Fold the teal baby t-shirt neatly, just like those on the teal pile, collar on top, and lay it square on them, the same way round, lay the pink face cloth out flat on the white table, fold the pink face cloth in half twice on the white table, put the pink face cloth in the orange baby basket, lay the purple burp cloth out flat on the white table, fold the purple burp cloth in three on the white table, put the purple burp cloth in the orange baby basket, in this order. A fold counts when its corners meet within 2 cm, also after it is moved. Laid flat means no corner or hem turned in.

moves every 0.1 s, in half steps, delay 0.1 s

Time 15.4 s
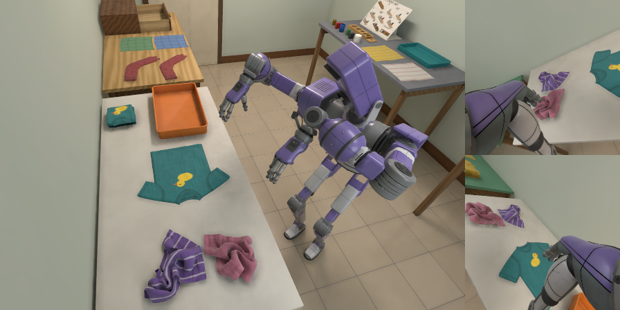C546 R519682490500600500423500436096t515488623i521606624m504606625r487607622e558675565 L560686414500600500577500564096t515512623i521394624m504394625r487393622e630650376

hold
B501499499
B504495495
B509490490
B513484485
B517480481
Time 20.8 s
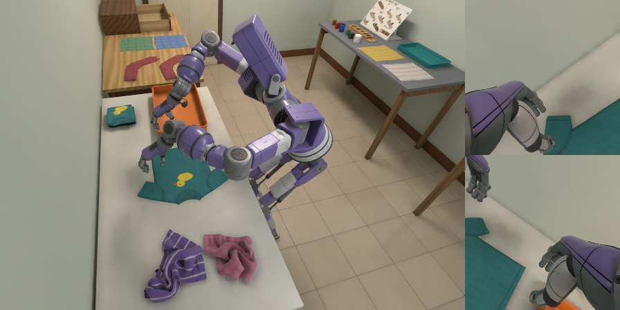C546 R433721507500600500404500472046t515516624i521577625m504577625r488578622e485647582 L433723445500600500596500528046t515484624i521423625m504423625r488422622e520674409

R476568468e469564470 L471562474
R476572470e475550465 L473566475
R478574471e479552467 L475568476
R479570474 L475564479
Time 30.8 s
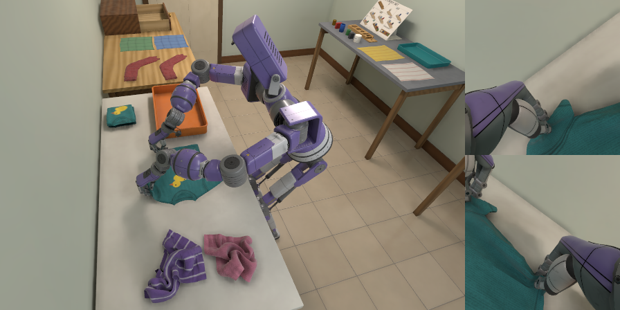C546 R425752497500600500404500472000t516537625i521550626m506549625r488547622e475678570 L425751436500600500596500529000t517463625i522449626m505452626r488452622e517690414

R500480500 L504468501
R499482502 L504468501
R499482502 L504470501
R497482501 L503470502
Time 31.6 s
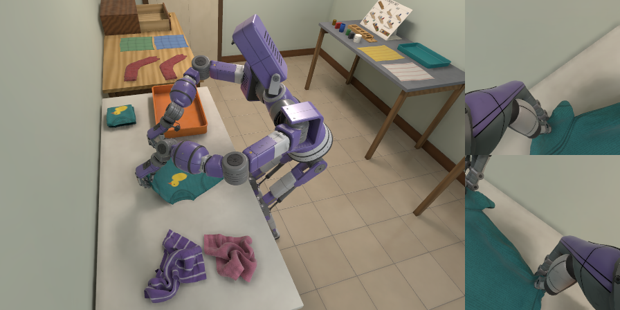C546 R425744497500600500404500472000t516537625i521550626m506549625r488547622e475673571 L426738437500600500596500529000t517463625i522449626m505452626r488452622e518683411

R494486498 L502468501498502499500
R494486498 L502472501
R494490498 L503478502
R496492499 L503482499
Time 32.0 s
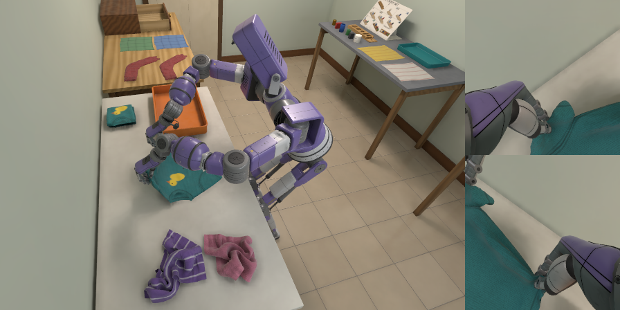C546 R424741496500600500404500472000t516537625i521550626m506549625r488547622e475672571 L427731437500600499596500528000t517463625i522449626m505452626r488452622e518680410

R497494498 L500486500
hold
L500498500
hold
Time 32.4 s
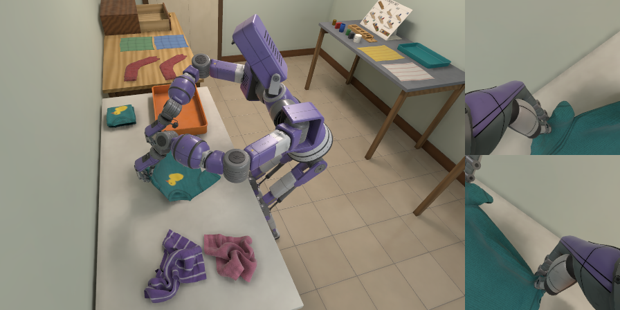C546 R423740496500600500404500472000t516537625i521550626m506549625r488547622e475671570 L427729437500600499596500528000t517463625i522449626m505452626r488452622e519679410

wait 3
R500494500499500502500 L500492500501500503500
R497486501499500504500 L500482500499500504500
R496476499498500506500e501498506 L501470498498500506500
R495468497497500508500 L503462499497500508500
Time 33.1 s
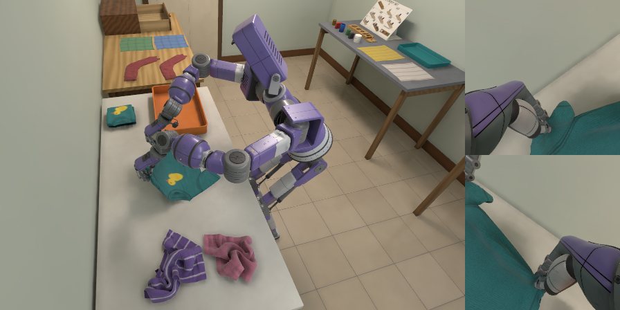C546 R423738496499600500404499472000t516537625i521550626m506549625r488547622e476670571 L427727437499600499596502528000t517463625i522449626m505452626r488452622e519679410

R495462497498500511500 L503452499498500511500
R492454495497500512500 L503444499497500512500e513472487
R492450495496500514500 L502440497496498514500
R491450496496500514500 L502442497496498514500
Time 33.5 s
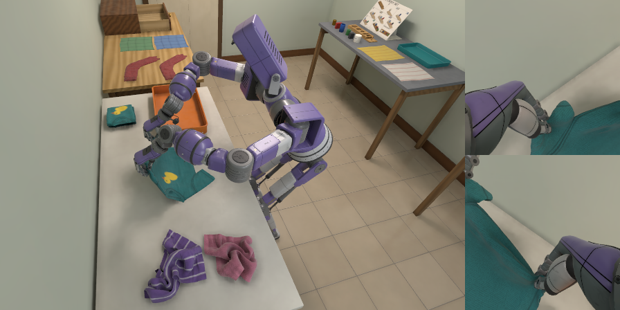C546 R421730495492600498404491472000t516537625i521550626m506549625r488547622e476668572 L427717437491600497596509528000t517463625i522449626m505452626r488452622e521675407

R491450496496500514500 L503444499497500512500
R491450496496500514500 L501442498497500512500
R491452496497500512500 L501444498497500512500
R491450496497500512500 L503442499496500514500
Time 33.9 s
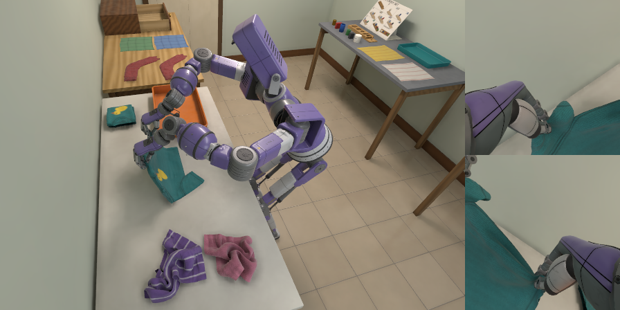C546 R419720494482598495406481473000t516537625i521550626m506549625r488547622e477664574 L428705436482598495594519528000t517463625i522449626m505452626r488452622e523670405

R492450495496500514500e505488508 L503442499496500514500e511476490
R492450495496500514500e505492508 L501444498497500512500e510476492
R491450496497500512500 L499442497496500514500e510478495
R491448496497500512500 L501444498496500514500e507482497
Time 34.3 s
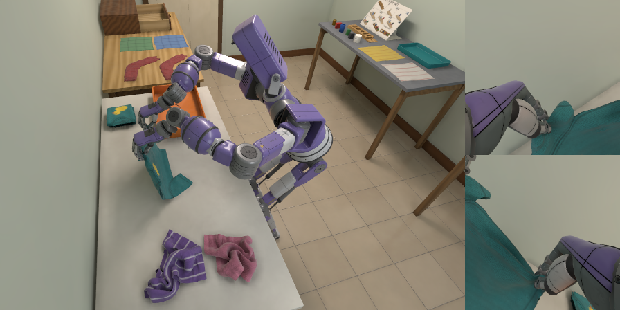C546 R417709493472596492408471473000t516537625i521550626m506549625r488547622e478661575 L428693436472596492592529528000t517463625i522449626m505452626r488452622e525666404

R489446495496500514500 L501444498496500514500e506480499
R489448495496500514500 L499442497497500512500
R491450496496500514500 L497444498497500512500
R489446495496500514500 L497442498496500514500
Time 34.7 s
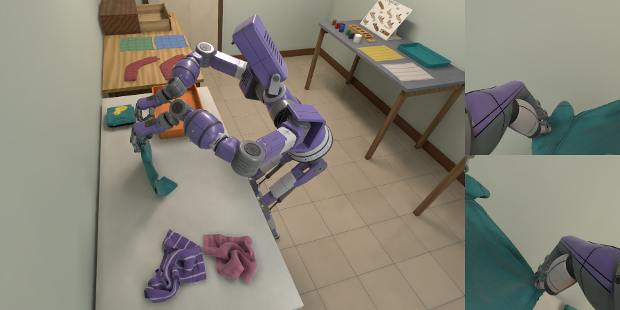C546 R414698492464593489411462474000t516537625i521550626m506549625r488547622e479658575 L427681436463592489588538527000t517463625i522449626m505452626r488452622e527662404

R489448495497500512500 L498444499496500514500
R489446495496500514500 L498444496496500514500
R491446496496500514500 L498444496496500514500
R489446495496500514500 L497446498496500514500e506480502
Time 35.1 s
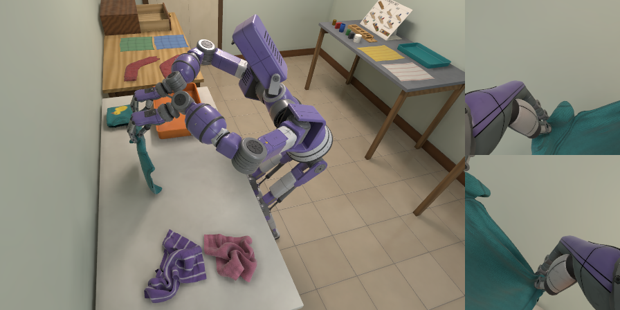C546 R411687491455588487415453475000t516537625i521550626m506550625r488547622e480655575 L426669435454588487584547526000t517462625i522449626m505452626r488452622e528659404

R489452495497500512500 L497450498497500512500
R492458495498500511500 L495454497498500511500
R495466497499500509500e500500500 L497466498497500508500
R496476499498500506500e500500500 L498476499498500506500
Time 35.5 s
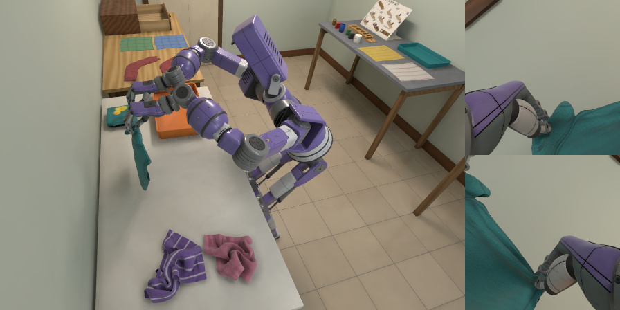C546 R409677490447584485420445477000t516537625i521550626m506550625r488547622e481652575 L425658434447583485580555524000t517462625i522449626m505452626r488452622e528656404

R496490502 L500488500
hold
L500500500
hold
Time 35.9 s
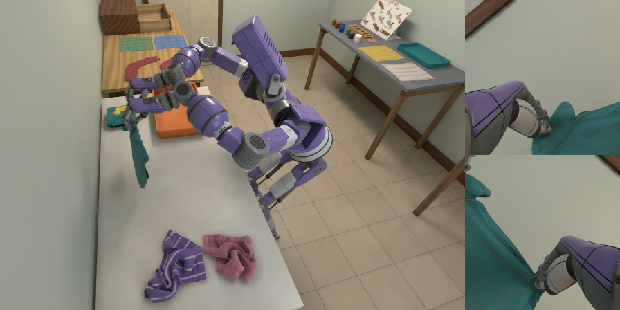C546 R409673490445582484421443477000t516537625i521550626m506550625r488547622e481652575 L425655434445582484578557524000t517462625i522449626m505452626r488452622e528655405

hold
R500500500
hold
hold
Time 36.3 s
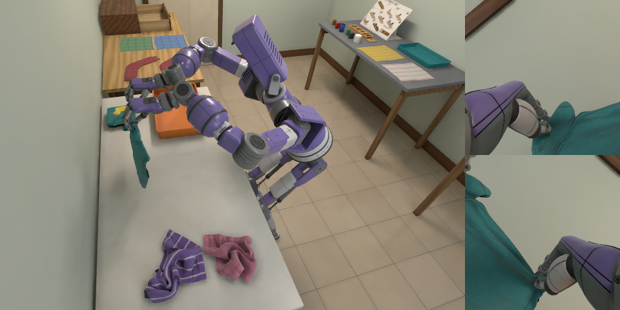C546 R409673490445582484421443477000t516537625i521550626m506550625r488547622e481652575 L425655434445582484578557524000t517462625i522449626m505452626r488452622e528655405

hold
hold
hold
hold
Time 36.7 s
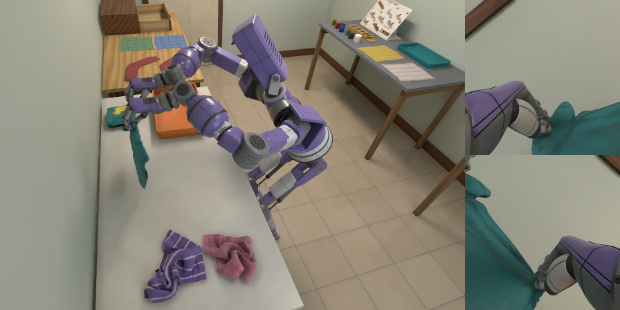C546 R409673490445582484421443477000t516537625i521550626m506550625r488547622e481652575 L425655434445582484578557524000t517462625i522449626m505452626r488452622e528655405

hold
hold
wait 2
R506502502 L506502502
R517504504 L516504505
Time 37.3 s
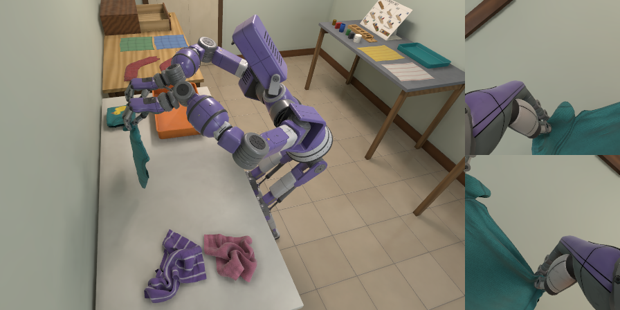C546 R409673490445582484421443477000t516537625i521550626m506550625r488547622e481652575 L425655434445582484578557524000t517462625i522449626m505452626r488452622e528655405

R528508509 L526508507498502499500
R535512508 L535512508
R541518510 L541520510
R543522511 L543522511
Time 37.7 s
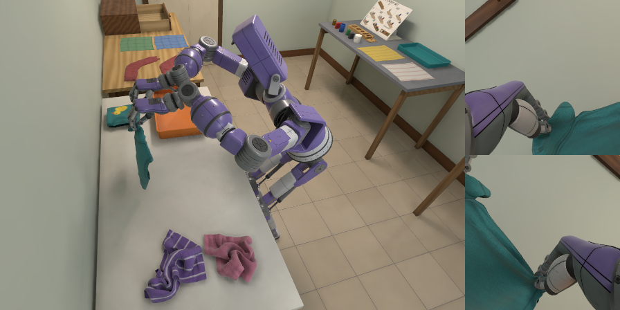C546 R414675491445582484421443477000t516537625i521550626m506550625r488547622e482652578 L430657435445582484579557523000t517462625i522449626m505452626r488452622e531656402

R543528514 L543528511e525504480
R542532513502500497500 L543532511501500496500
R538536511502500494500 L540534512502500494500
R537538510502500494500 L537536510502500494500
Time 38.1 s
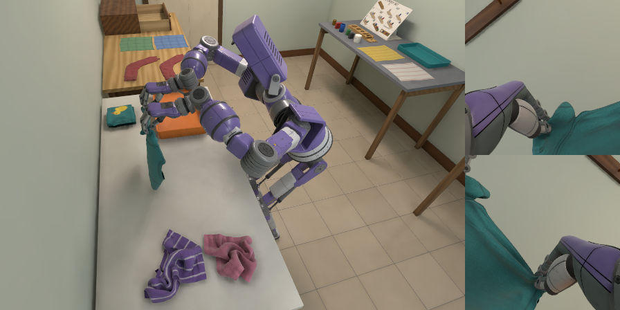C546 R422680494445582484421443477000t516537625i521550626m506550625r488547622e483653582 L439662438446582484579557523000t517462625i522449626m505452626r488452622e535657398

R537540510503498492500e501514510 L535538508503500492500
R537540510503500492500e500516512 L538540508501500491500
R537538510503500492500e500512507 L537540510501500491500
R537540510503500492500e500512507 L537540510503500492500
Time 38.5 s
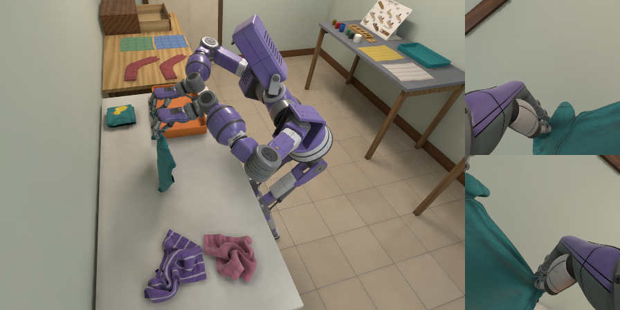C546 R430688496450585485418447476000t516537625i521550626m506550625r488547622e483656585 L447670440449585485582553524000t517462625i522449626m505452626r488452622e538660396

R537540510503500492500 L537540510504500491500
R537540510503500492500 L535540508504500491500
R535540508504500491500 L535540508503500492500
R535540508504500491500 L535538508501500491500
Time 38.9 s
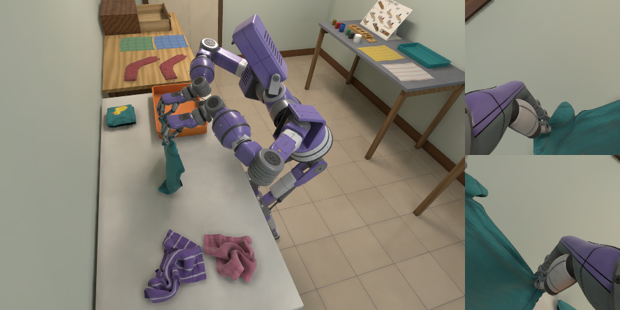C546 R438697498454588486416452475000t516537625i521550626m506550625r488547622e483658586 L454679442455588487585547525000t517462625i522449626m505452626r488452622e541662393

R535540508501500491500 L535538508501500491500
R534540510501500491500 L535540508504500491500
R531536508503500492500 L531536508503500492500
R526532507503500492500 L526530507503500492500e507502497
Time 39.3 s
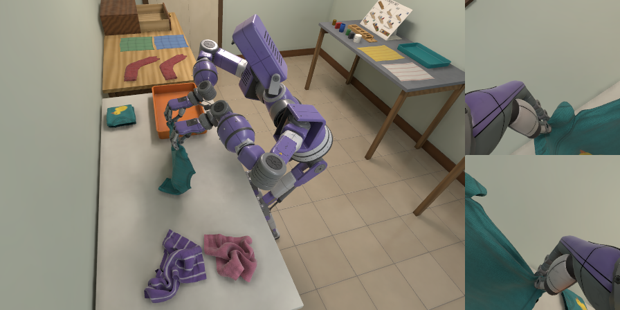C546 R445705500460591488413458474000t516537625i521550626m506550625r488547622e483660587 L462687444460591488587542525000t517462625i522449626m505452626r488452622e543665392

R520524506502500494500 L520524506502500494500
R514516504503500495500 L514516504501500496500
hold
L503502499
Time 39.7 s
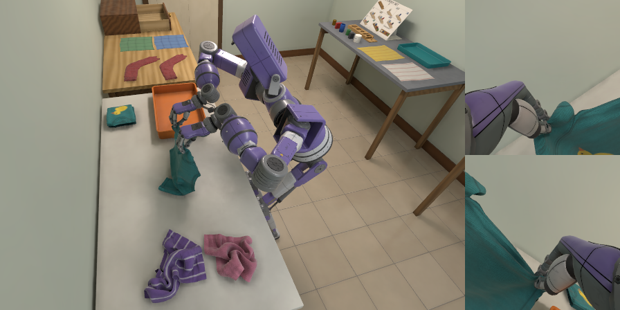C546 R450711501464593489411462474000t516537625i521550626m506550625r488547622e483662587 L467692445463592489589538526000t517462625i522449626m505452626r488452622e544666391

R500500500 L500500500
hold
hold
hold
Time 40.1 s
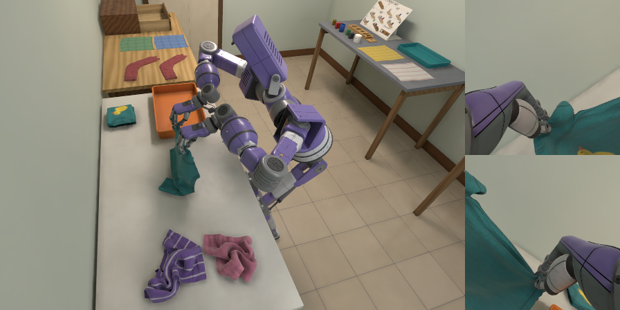C546 R451711501464593490411463473000t516537625i521550626m506550625r488547622e483662587 L467693445464593489589538526000t517462625i522449626m505452626r488452622e544666391

hold
hold
hold
hold
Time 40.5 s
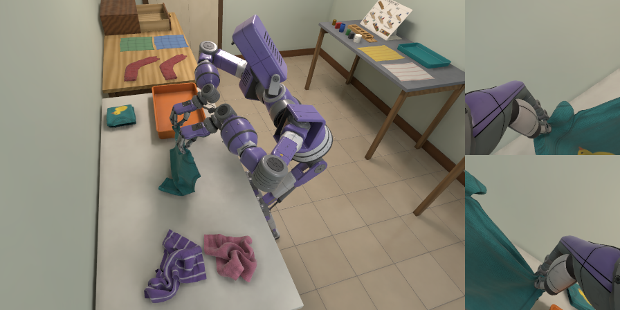C546 R450711501464593490411463473000t516537625i521550626m506550625r488547622e483662587 L467693445464593489589538526000t517463625i522449626m505452626r488452622e544666391

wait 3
R498500499
R496500499 L497500498 B499500500
R494500498 L494500498 B497500500
R491500499 L491500499 B495500500
R489500498 L489500498 B493500500
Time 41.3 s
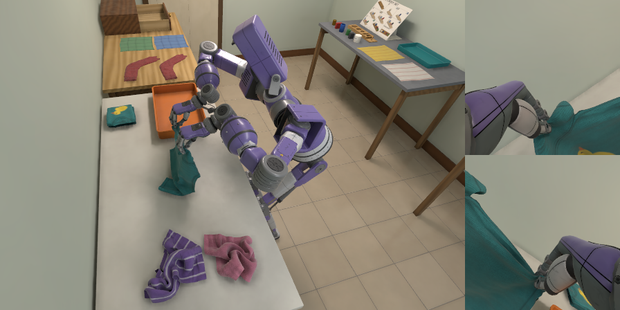C546 R450711501464593490411463473000t516537625i521550626m506550625r488547622e483662587 L467693445464593489589538526000t517462625i522449626m505452626r488452622e544666391

R486500496 L486500496 B492500500
R482500495 L483500494 B491500500
R480500494 L480500494 B490500500
R480500494 L477500495 B489500500
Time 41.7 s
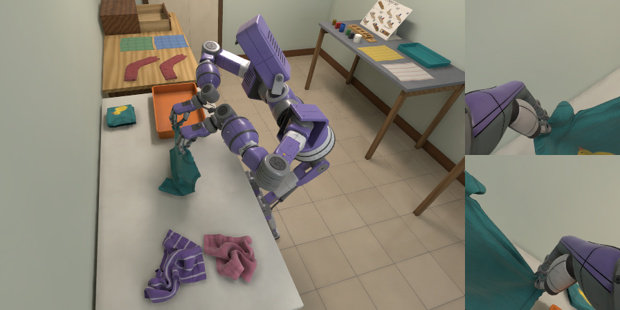C546 R450711501464593490411463473000t516537625i521550626m506550625r488547622e486662587 L467693445464593489589538526000t517462625i522449626m505452626r488452622e546666393

R477500495 L476498494 B488500500
R473500494 L474498493 B486500500
R471500493e495510492 L471500493 B485501500
R471500493 L471500493e492494505 B484501501
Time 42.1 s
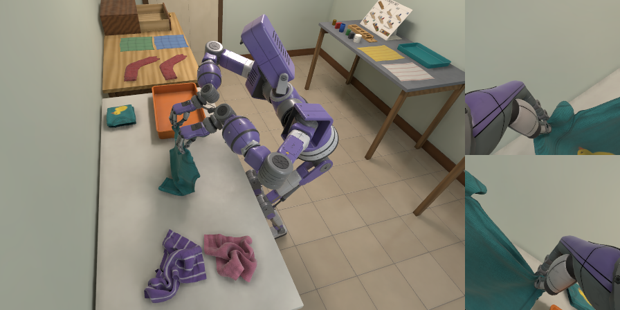C546 R450711501464593490411463473000t516537625i521550626m506550625r488547622e490662588 L466693445464593489589538526000t517462625i522449626m505452626r488452622e549667395

R469500492 L469500492e492492505 B484500501
R468500491 L468498491e487498508 B484500500
R467500493 L467502493 B483500500
R467500493 L468500491 B483500500
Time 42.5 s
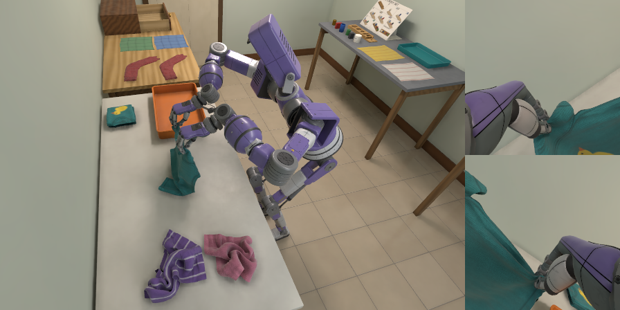C546 R450711501464593490411463473000t516537625i521550626m506550625r488547622e495663587 L466693445464593489589537526000t517463625i522449626m505452626r488452622e554666398

R469498492499500502500 L468498491 B483500500
R467500493 L465500492 B482500500
R465500492 L466500490 B482500500
R468500491 L469498492 B483500500
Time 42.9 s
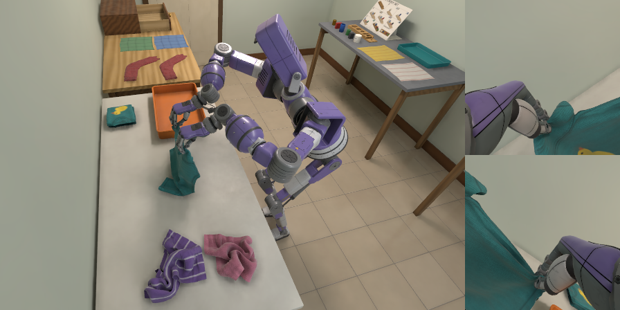C546 R450711501464593490411462473000t516537625i521550626m506550625r488547622e501663587 L466693445464593489589537526000t517463625i522449626m505452626r488452622e557667402

R469500492 L469500492 B484501500
R469500492 L469500492 B484501500
R471500493 L469500492 B485500500
R473500494 L471500493e487494508 B485500500
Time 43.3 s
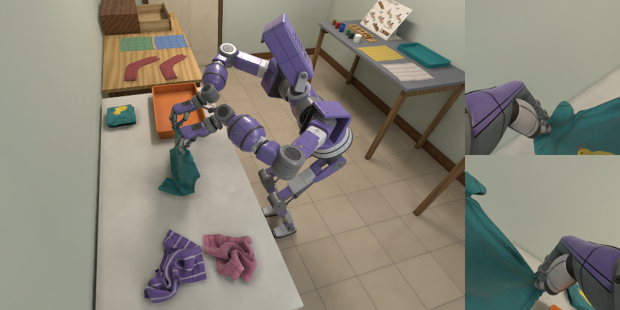C546 R450711501464593490411462473000t516537625i521550626m506550625r488547622e507663586 L467693445464593489589538526000t517463625i522449626m505452626r488452622e561668406

R473500494 L473500494500502500500 B486500501
R476500494 L477498495 B487500501
R478500493 L479500491 B489500500
R479500496 L480500494 B490500500
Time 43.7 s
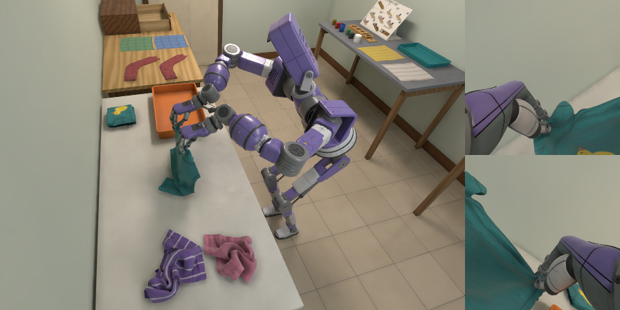C546 R450711501464593490411462473000t516537625i521550626m506550625r488547622e512663585 L467693445464593489589537526000t517463625i522449626m505452626r488452622e565667409

R483500496 L482500498 B491500500
R487500498 L485500497 B493500500
R489500498 L489500498 B494500500
R489500498 L491502496 B496500500
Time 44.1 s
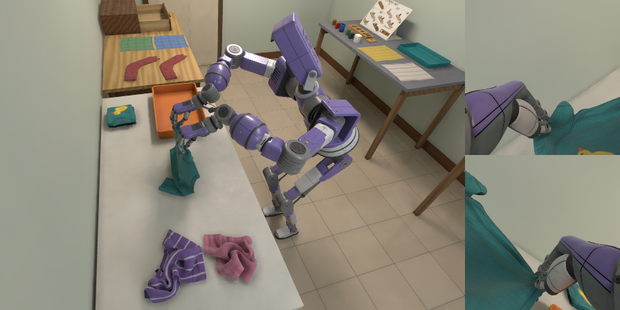C546 R450711502464593490411462473000t516537625i521550626m506550625r488547622e515663584 L467692446464593489589538526000t517463625i522449626m505452626r488452622e566667412

R494502498 B497500500
hold
hold
hold
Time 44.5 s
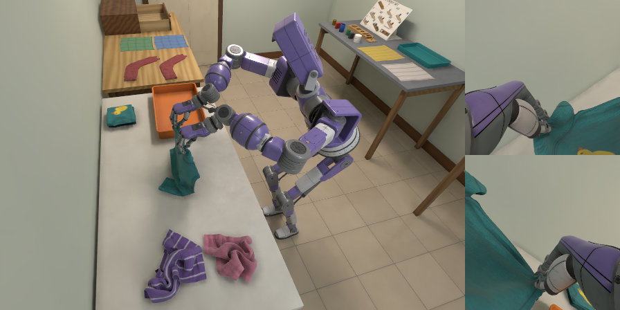C546 R450711501464593489411462473000t516537625i521550626m506550625r488547622e516663584 L467693446464593489589538525000t517463625i522449626m505452626r488452622e567668412

hold
hold
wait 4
R504506501 L504506501
R511514502 L509512504
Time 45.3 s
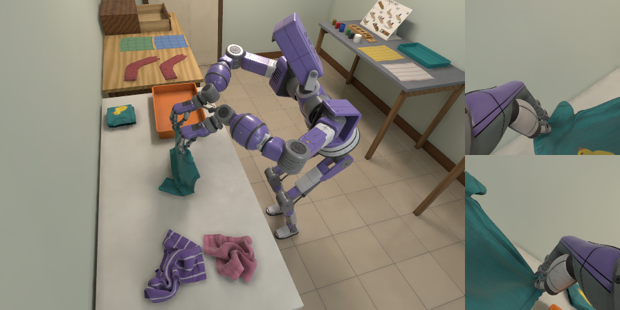C546 R450711501464593489411462473000t516537625i521550626m506550625r488547622e516663584 L467693446464593489589538526000t517463625i522449626m505452626r488452622e567668412

R518526505 L516520505
R524532506 L520526506
R531540508 L526532505
R532542509499500502500 L529536507
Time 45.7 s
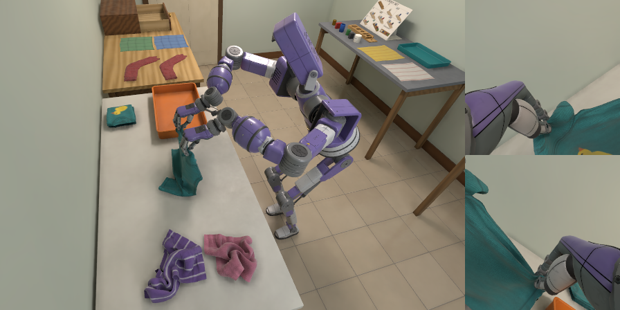C546 R454716502464593489411462473000t516537625i521550626m506550625r488547622e516665585 L470697447464593489589538525000t517463625i522449626m505452626r488452622e568670411

R532544509 L531540508499500502500
R532542509 L529538507
R531540508 L531540508
R529538507499500502500 L531538508502498501500e514514490
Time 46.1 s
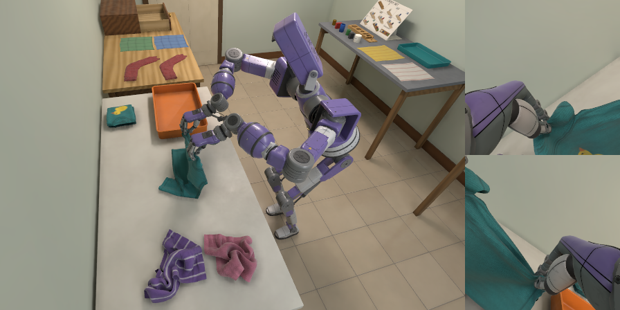C546 R461725504463592489412461473000t516537625i521550626m506549625r488547622e516669588 L476705448463592489589539525000t517463625i522449626m505452626r488452622e572674408

R529536507 L531540508e513514492
R528534509 L531536508499500502500e513516492
R526530507 L532540509e512520493
R524528506499500502500 L532538509499500502500e512518493
